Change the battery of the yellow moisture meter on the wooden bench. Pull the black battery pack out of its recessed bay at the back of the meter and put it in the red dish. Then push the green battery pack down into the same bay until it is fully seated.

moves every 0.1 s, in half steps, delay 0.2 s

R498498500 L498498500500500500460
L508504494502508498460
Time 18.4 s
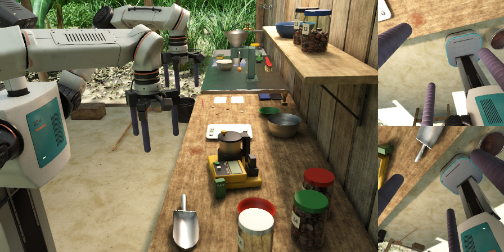C522 R476587449500600500489500401116e393519396 L492579542500600500489500401116e416520605

L524516484504518494460
L540524476508526492472
L546528472510530492500
L548530470508532490500e548524472
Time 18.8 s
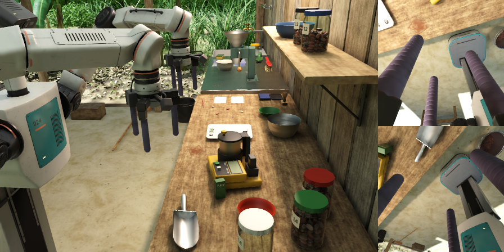C522 R476587449500600500489500401116e393519396 L496582540503600502480503402074e418521603

R496498500 L548530470508534488500e546528476
L548528472508534488500e544526474
L548528470508532490500e542526472
L548530470508532490500e540528472
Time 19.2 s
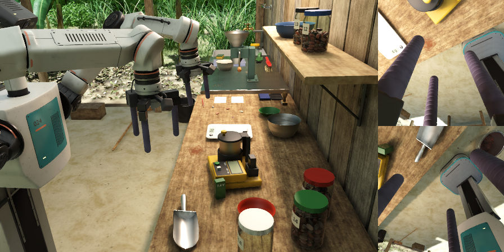C522 R476587449500600500489500401116e393519396 L507589533511599508456512411074e428525597

L548530470510534488500e538530472
L548528470510534488500e536532474
L548528470508532488500
L550528470508532488500
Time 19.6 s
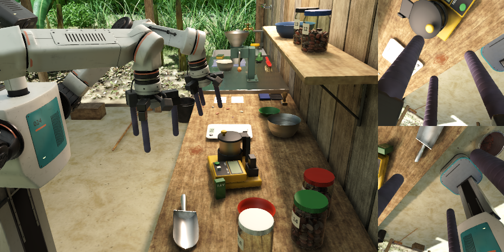C522 R476587449500600500489500401116e393519396 L519596526520597511436522426074e436531591

L550528470508534490500
L548528468508534490500
L548528470508534488500e532538478
L548530470508534488500e532542480
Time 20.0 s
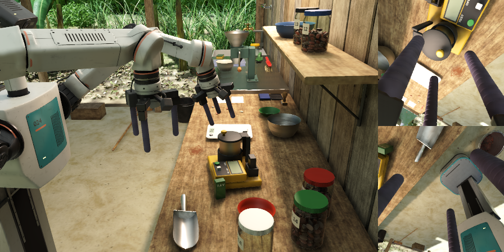C522 R476587449500600500489500401116e393519396 L530603519529595511421531446074e443537585

L548532470508532488500e530542478
L546534470508532488500
L544536472508534488500
L540540474508530490500
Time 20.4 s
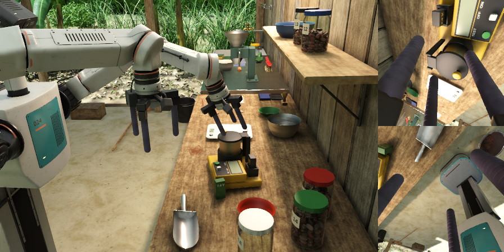C522 R476587449500600500489500401116e393519396 L541610512539592509413540470074e449545580

L538546476506524492500
L528548482502516494500e522544482
L516544490500506496500e516536488
L506528498e510522492
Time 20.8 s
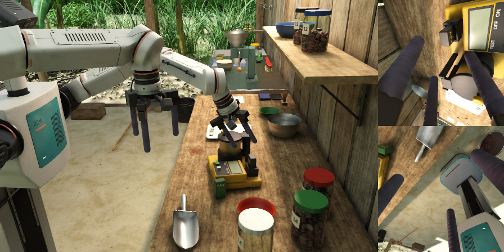C522 R476587448500600500489500401116e393519396 L550620506546589505412546491074e454553575

L500510500
hold
hold
hold
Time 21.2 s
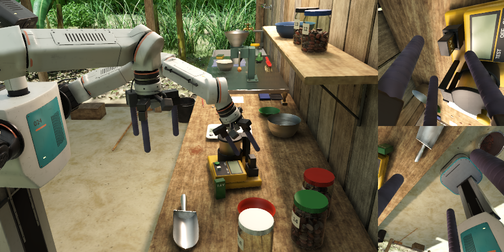C522 R476587449500600500489500401116e392519396 L552626505547588504412547492074e456557574

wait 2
L496496504
hold
L496496502
hold
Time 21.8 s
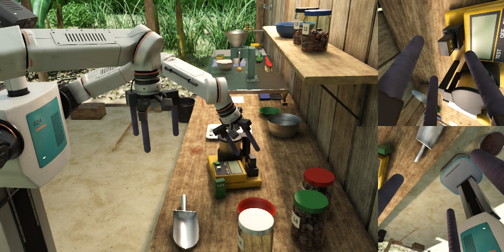C522 R476587448500600500489500401116e393519396 L552626505547588504412547492074e455557575

hold
L510512500
L520530500
L526546500
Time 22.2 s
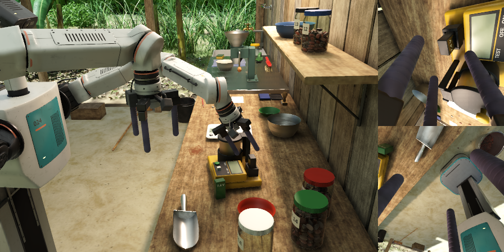C522 R476587448500600500489500401116e393519396 L552626505547588504412547492074e455557575

L530550502
L524542504
L514528502e510534486
L504512502
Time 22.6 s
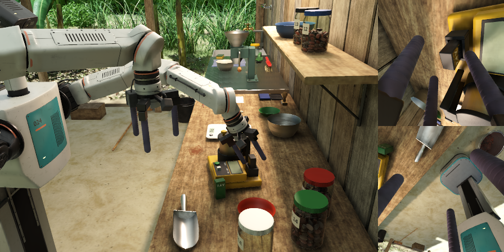C522 R476587448500600500489500401116e393519396 L559636505546589505412546492074e458563570

hold
hold
L498498502500500500464
hold
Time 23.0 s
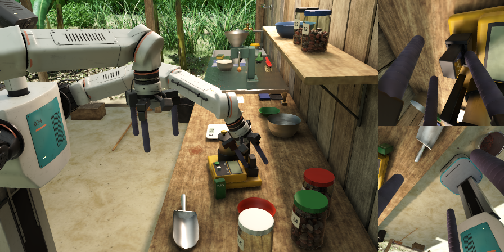C522 R476587449500600500489500401116e392519396 L560639505547588504412547492074e459567569

hold
hold
hold
hold
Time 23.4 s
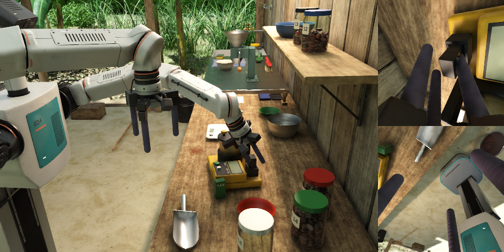C522 R476587448500600500489500401116e392519396 L560639505547588504412547492041e459567569

L498492502500500500460
L498486502
L498476502
L496468502
L496460500
L498456498
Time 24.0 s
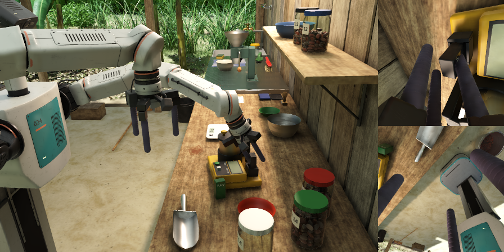C522 R476587448500600500489500401116e392519396 L561637506547588505412547492041e459565569

L496462490
L494472476500502500500
L494482452500514498500e504510470
L492488434500526498500e506520470
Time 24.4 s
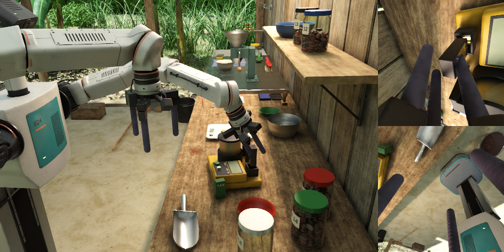C522 R476587449500600500489500401116e392519396 L560629505546588504412547492040e458562568

L490498426500532500500e506524464
L490502424500534500500e506526460
L490504424500532500500e504528458
L488504424498532498500e506530458
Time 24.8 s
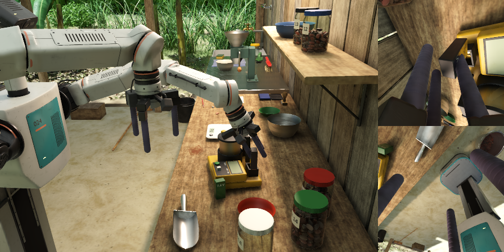C522 R476587448500600500489500401116e392519396 L559626491547588497412547507040e458564562

L488508422498534498500
L488508424498534500500
L488508426500534500500
L488514428500532498500
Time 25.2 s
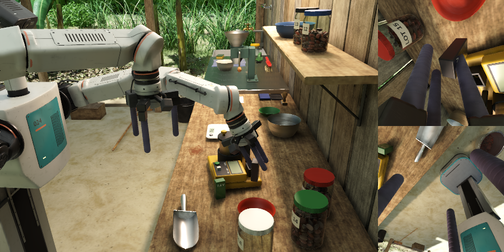C522 R476587448500600500489500401116e392519396 L557628473544588485417547529040e459569553

L488518432498530498500
L490522442498528500500
L492524460500518500500
L494524480500508498500
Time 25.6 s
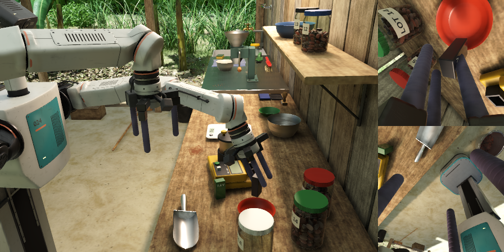C522 R476587448500600500489500401116e392519396 L555632456539588474426547549040e458575540

L494512494
hold
hold
L496496504
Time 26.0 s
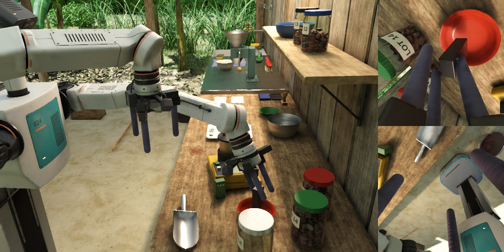C522 R476587448500600500489500401116e392519396 L554637450537588471431547555040e456580533

hold
hold
hold
hold
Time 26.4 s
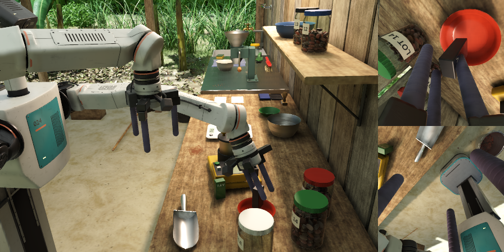C522 R476587448500600500489500401116e392519396 L555637450537588471431547555040e456580533

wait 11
L496512504
L496528504
L496530504
L496524504
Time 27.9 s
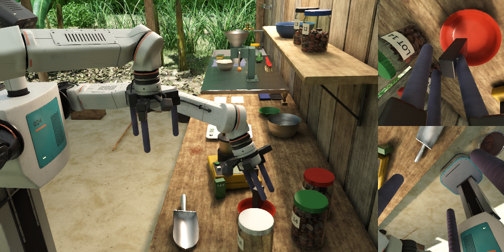C522 R476587448500600500489500401116e392519396 L555638450537588471431547555040e456580533

L496518504
L496512504
L496508502
L494506502500500500534e498522488
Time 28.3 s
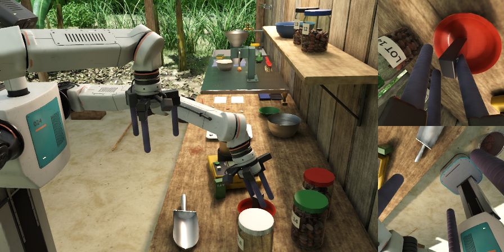C522 R476587448500600500489500401116e392519396 L555645450537588471431547555040e456583533

Le498520492
L496502504
hold
hold
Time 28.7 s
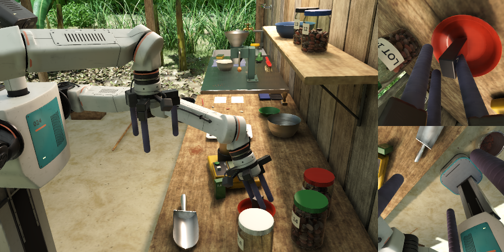C522 R476587448500600500489500401116e392519396 L554646450537588471431547555044e456586533

hold
hold
hold
R498498502
hold
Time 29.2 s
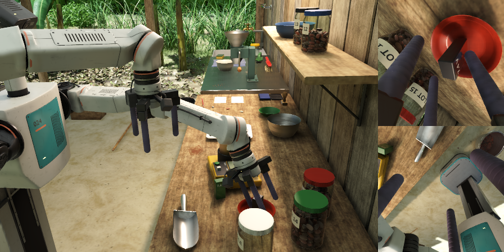C522 R476587448500600500489500401116e392519396 L555647450537588471431547555075e456586533

L494496506
hold
hold
L494498504
hold
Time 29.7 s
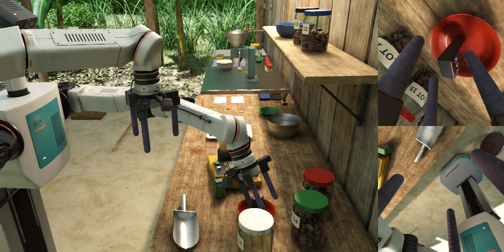C522 R476587448500600500489500401116e392519396 L555646450537588471431547555075e457586534

hold
L496486502
L496474502
L496458502
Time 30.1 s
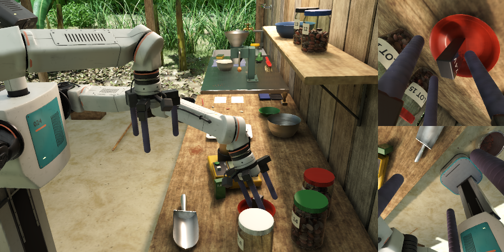C522 R476587448500600500489500401116e392519396 L554646450537588471431547555075e457585535

L494448504
L488452512500504500500
L480462520500510500500
L470470532502518502500
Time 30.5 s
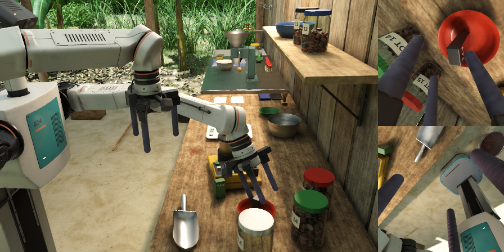C522 R476587448500600500489500401116e392519396 L554637450537588471431547556075e457581534

L458476542502524502500
L446482552502530502500
L438486560502534504500
L436492564504536504500e504506592
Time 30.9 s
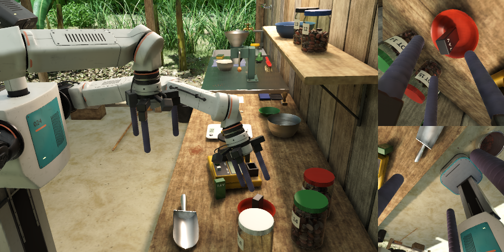C522 R476587448500600500489500401116e392519396 L547632457532589467440546566075e459576549

L436494564504538504500e498514588
L434498564504538504500e496514580
L436502562504536504500e492514572
L446508552504530504500e492514554
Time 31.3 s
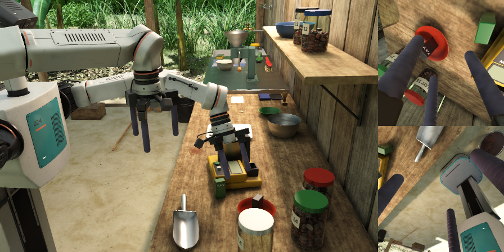C522 R476587448500600500489500401116e392519396 L533630471521590462460543581075e460574572

L460514538502520504500e494518538
L478512520502510504500
L492504508
L496500500500502502500
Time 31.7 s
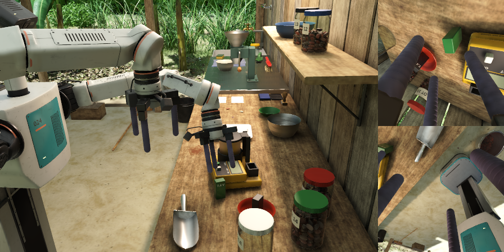C522 R476587449500600500489500401116e392519396 L523632481512591461475541588075e458577586

hold
L498498502500500500500
hold
hold
L498498500
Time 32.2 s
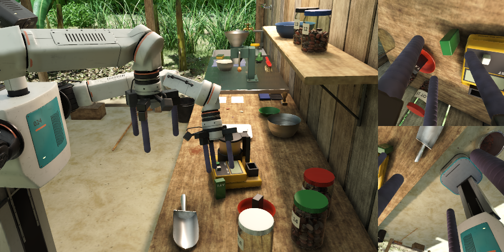C522 R476587448500600500489500401116e393519396 L523632481511591461476541588075e458577586

L500498498
hold
hold
hold
L498516494
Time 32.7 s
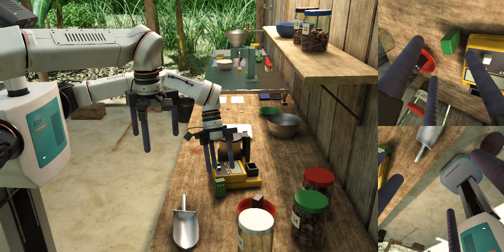C522 R476587448500600500489500401116e393519396 L523632481510591461476541588075e458577586

L500536486500498500500
L502552478
L504554476e508536474
L504544480
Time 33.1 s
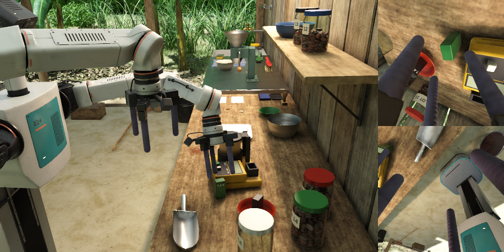C522 R476587448500600500489500401116e392519396 L523638479511591461475540588075e459579584

L502530488500498498500
L498514496
L498502500
hold
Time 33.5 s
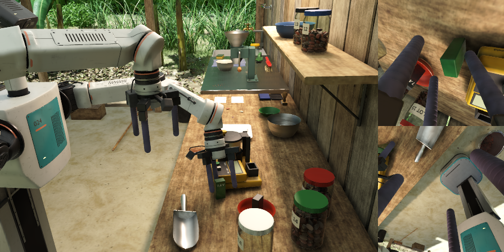C522 R476587448500600500489500401116e392519396 L524647475511592461475540588075e460584580

L498498502500500500464
hold
L498498500
L498498500
